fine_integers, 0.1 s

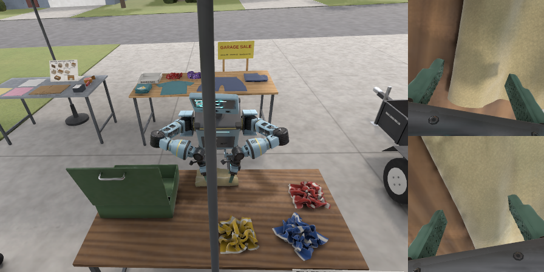R 459 -72 63, 0 23 -97, -100 -1 0, 80. L 458 84 63, 0 -22 -98, -100 1 0, 80. Base. Camera 1729 17 1265, -83 -6 -56, -5 100 -5
45892,-7227,6317,-21106,20852,2424,8011,45801,8409,6294,20956,-21149,2368,7966,0,0,0

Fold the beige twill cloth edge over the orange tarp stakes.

45953,-7163,4513,-21027,20795,2553,8011,45837,8137,4493,20926,-21115,2448,7966,11,5,0
